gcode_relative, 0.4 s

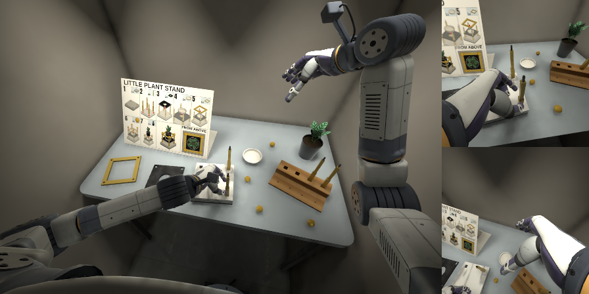R 620 -81 1211, 0 53 -85, 100 0 0, 96, tips 15 -12 123, 21 106 124, 4 106 125, -13 107 122, -28 104 102. L 441 66 921, 10 -57 -82, -98 -18 0, 19, tips 14 -23 124, 15 -71 125, 6 -43 74, -10 -41 66, -21 -39 59. Base. Camera 127 14 1479, 65 13 -75, 19 -98 0

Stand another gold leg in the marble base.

T2 G91 G1 X7.1 Y26.4 Z61.0 A-0.5 B-0.2 C-5.4 S19.1
